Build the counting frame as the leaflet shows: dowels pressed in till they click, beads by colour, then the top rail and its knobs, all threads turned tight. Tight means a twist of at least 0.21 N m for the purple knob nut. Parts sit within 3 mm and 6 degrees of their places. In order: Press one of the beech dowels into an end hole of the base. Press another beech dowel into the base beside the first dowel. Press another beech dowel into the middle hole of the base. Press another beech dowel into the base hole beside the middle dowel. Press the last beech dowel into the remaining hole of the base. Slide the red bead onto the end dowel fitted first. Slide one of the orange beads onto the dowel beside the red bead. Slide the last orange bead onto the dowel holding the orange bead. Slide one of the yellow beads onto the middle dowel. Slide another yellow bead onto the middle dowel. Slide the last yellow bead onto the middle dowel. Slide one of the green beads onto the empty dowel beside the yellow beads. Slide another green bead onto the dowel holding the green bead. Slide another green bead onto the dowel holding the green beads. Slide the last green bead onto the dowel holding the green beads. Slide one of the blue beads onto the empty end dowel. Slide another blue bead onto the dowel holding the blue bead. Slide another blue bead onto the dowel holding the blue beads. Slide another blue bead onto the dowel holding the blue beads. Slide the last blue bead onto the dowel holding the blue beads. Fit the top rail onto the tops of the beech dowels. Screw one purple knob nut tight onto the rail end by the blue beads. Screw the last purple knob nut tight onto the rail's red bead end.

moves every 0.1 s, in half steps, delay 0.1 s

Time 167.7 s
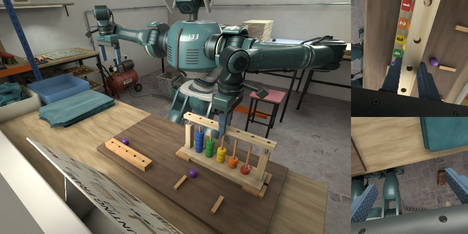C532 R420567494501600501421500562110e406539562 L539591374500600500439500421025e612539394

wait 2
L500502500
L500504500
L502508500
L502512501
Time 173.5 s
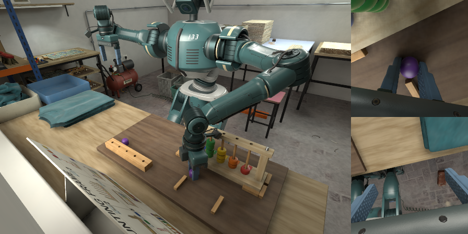C532 R420567494501600501421500562110e406539562 L515630363500600500525499403027e581543380

L500500500500500500494
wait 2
L500478502500498500500
L501452504500496500500
L500422515500488500500
L499404527500476498500
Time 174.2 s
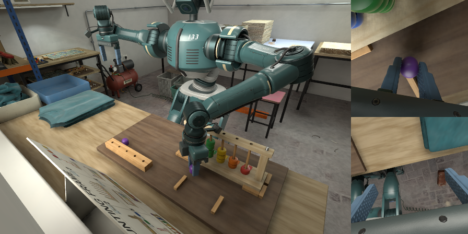C532 R420567494501600501421500562110e406539562 L515621364500600499530500404027e584540381

L498400542500462498500
L499408552502452500500
L498420558502446500500e513466509
L499428562500444500500e509462510
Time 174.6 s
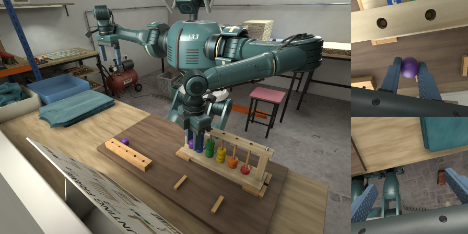C532 R420567494501600501421500562110e406539562 L515601374500600499559500419027e588533383

L498436566500440500500
L498442566502438500500
L497458563502442500500
L498476556502448500500
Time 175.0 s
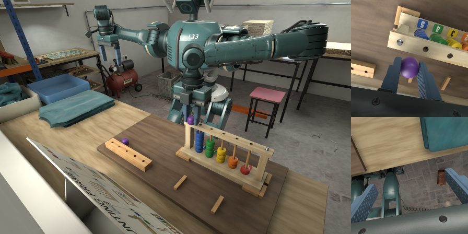C532 R420567494501600501421500562110e406539562 L514589388500600499588500452027e589527385

L497500538500464500500
L497516521500480500500
L498518509502492500500
hold
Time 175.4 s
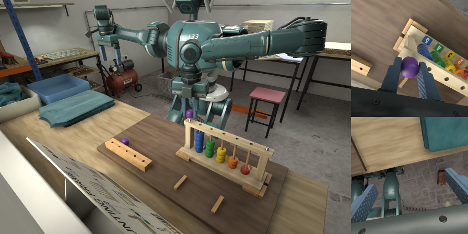C532 R420567494501600501421500562110e406539562 L513590394500600500595500468027e587526384

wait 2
L501502498
L501506498
L501510498
L500512500
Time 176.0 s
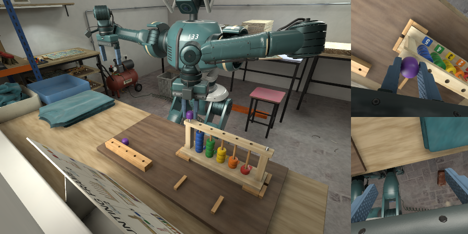C532 R420567494501600501421500562110e406539562 L513591393500600500595500468027e587527384

L500512500
L500512500
L500500500
hold
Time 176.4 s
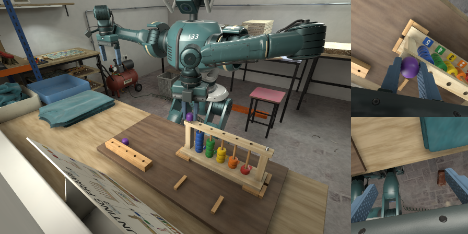C532 R420567494501600501421500562110e406539562 L513593394500600500595500468027e587528384

hold
hold
hold
hold
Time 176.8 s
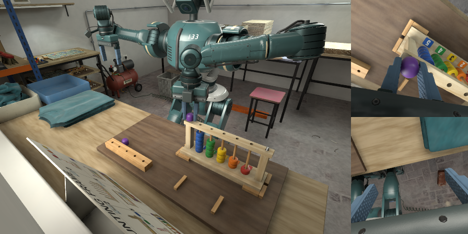C532 R420567494501600501421500562110e406539562 L513593393500600500595500468027e587528384

hold
L500500500500530500507
L500500500500562500500
L500500500500588500500
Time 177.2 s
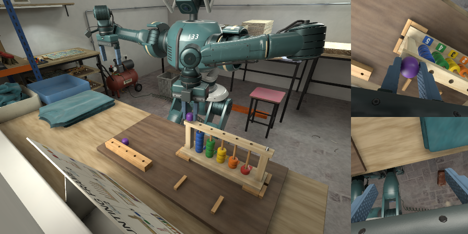C532 R420567494501600501421500562110e406539562 L513592393500600500586500448027e587528384

L500500500500602500500e502502500
L500500500500610500500
L500500500498614500500
L502500500500614500500
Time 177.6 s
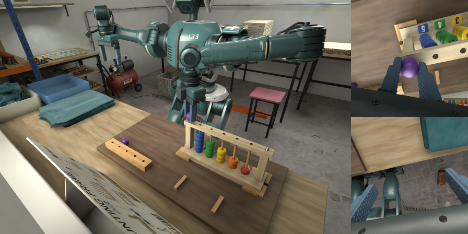C532 R420567494501600501421500562110e406539562 L513592393500600499524499403027e587529383

L502500500500612500500e502504500
L500500500500612500500
L500500500500612500500
L500500500500614500500
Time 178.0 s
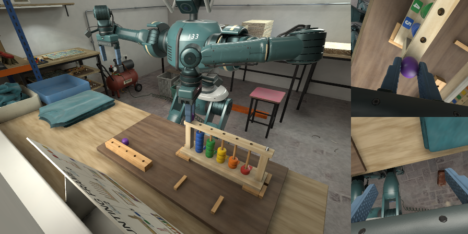C532 R420567494501600501421500562110e406539562 L514592394500600500445500416027e588531383

L500500498500614500500e500502500
L500500500500614500500
L500500500500612500500
L500500500500612500500
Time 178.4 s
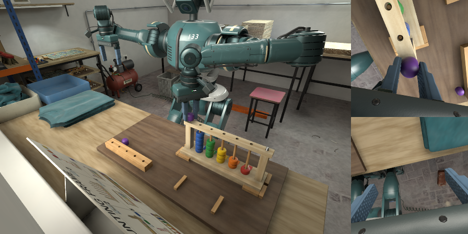C532 R420567494501600501421500562110e406539562 L514592393500600500401500484027e588532383

L500500500500614500500e496504499
L500500500498614500500
L500500500498612500500
L500500500500612498500e498502499
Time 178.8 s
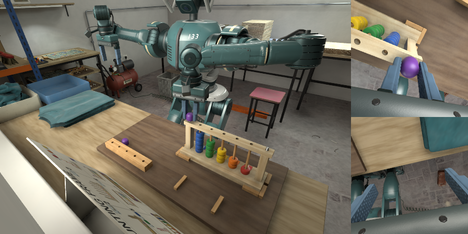C532 R420567494501600501421500562110e406539562 L513592393500600499421500562027e588534383

L500500500500610498500
L500500500500598500500
L500502500500578500510
L500500500500546500500e498498500
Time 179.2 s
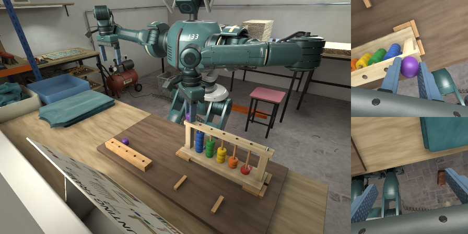C532 R420567494501600501421500562110e406539562 L513592393500600500480500598029e588535382

hold
hold
L500500500500494500500
L500500500500470500500
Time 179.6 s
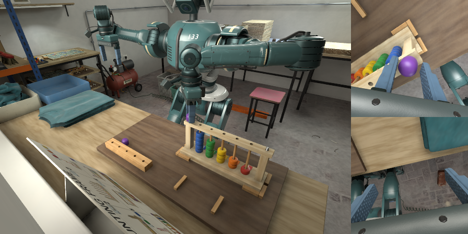C532 R420567494501600501421500562110e406539562 L514592393500600500486500599037e588534382

L500500500500440500500
L500500500500410500500
L500500500500392500500e500490502
L500500500500386500500
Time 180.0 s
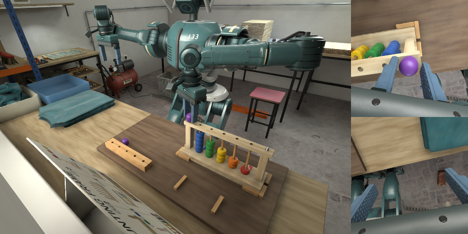C532 R420567494501600501421500562110e406539562 L514592393500600500433501574037e588534383

L500500500500384500500
L500500500500384500500
L500500500500384502500e500494502
L500500500500384502500
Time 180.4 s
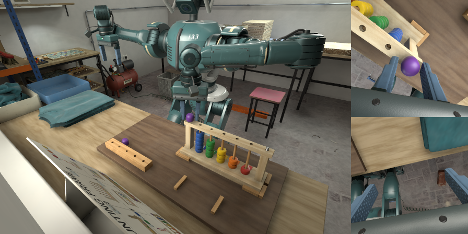C532 R420567494501600501421500562110e406539562 L513592393500600500400500499037e588533383

L500500500500384500500
L500500500500386500500e499488502
L500500500500384500500
L500500500500384500500
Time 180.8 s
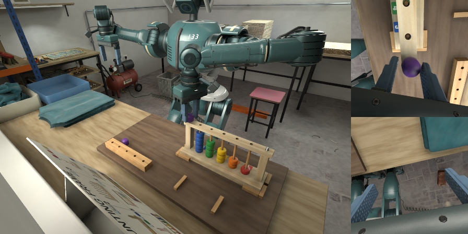C532 R420567494501600501421500562110e406539562 L513592393500600499435500424037e588531383

L500500500500384500500
L500500500500384500500e500490502
L500500500500384500500
L500500500500384500500
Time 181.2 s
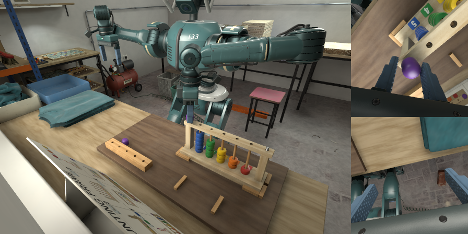C532 R420567494501600501421500562110e406539562 L514592393500600499514499401037e587529383

L500500500500384502500
L500500500500384502500e501488504
L500500500500384500500
L500500500500384500500
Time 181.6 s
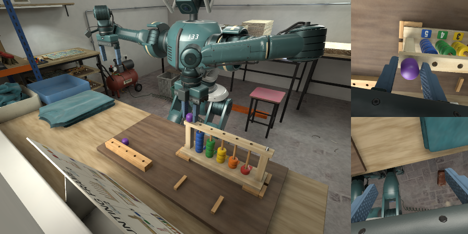C532 R420567494501600501421500562110e406539562 L514592393500600499583500445037e587528384

L500500500500384500500
L500500500500384500500e499490502
L498500500500384500500
L498500500500386500500
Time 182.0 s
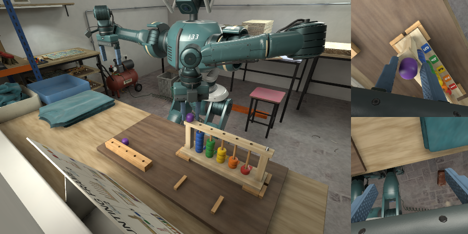C532 R420567494501600501421500562110e406539562 L513592393500600499597500526037e587526384

L500500500502388500500e499490502
L502500500502400500500
L500500500500420500488
L500500500500454500500
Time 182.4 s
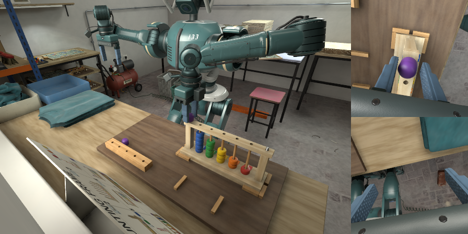C532 R420567494501600501421500562110e406539562 L513592393500600500556500583037e587525385

L500500500500484500500
hold
L500500500500500500496
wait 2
L500500498500530500500
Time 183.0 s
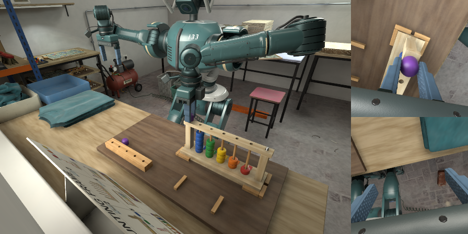C532 R420567494501600501421500562110e406539562 L513592394500600500549500587027e587525385

L500500498500564500500
L500500500500592500500e501506498
L500500500500606500500
L500500500498614500500e502504500
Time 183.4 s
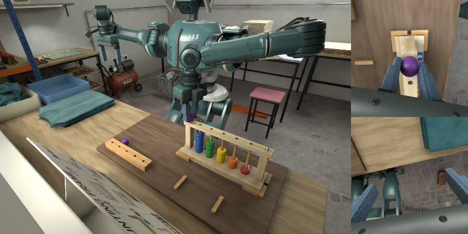C532 R420567494501600501421500562110e406539562 L513592393500600500590500544027e587526384

L500500500500616500500
L500498498500616500500
L500498498500616500500e501506498
L502498500498616500500
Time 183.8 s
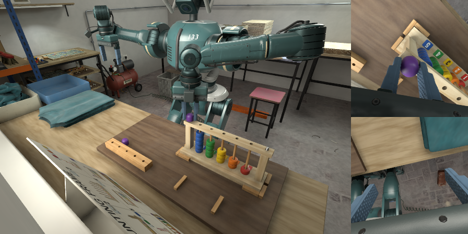C532 R420567494501600501421500562110e406539562 L513592393500600500596500471027e587528384

L502500500498616500500
L502500500500616500500e500504500
L500498498500616498500
L500498498498616500500
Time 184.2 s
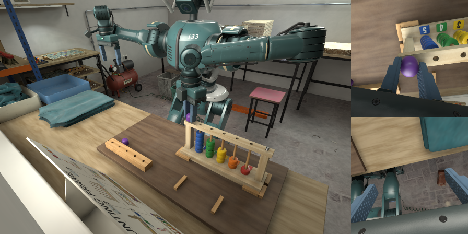C532 R420567494501600501421500562110e406539562 L513592394500600500532500405027e587529383

L502498500500616500500
L502498500498616500500e500504500
L501500498498616500500
L501500498498616500500
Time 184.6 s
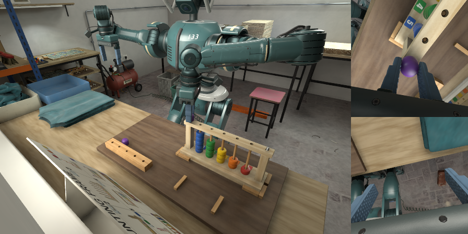C532 R420567494501600501421500562110e406539562 L513592394500600500450500413027e588531383

L501500498498616500500e498502500
L500500498498616500500
L500498498498616500500
L500498498498616500500
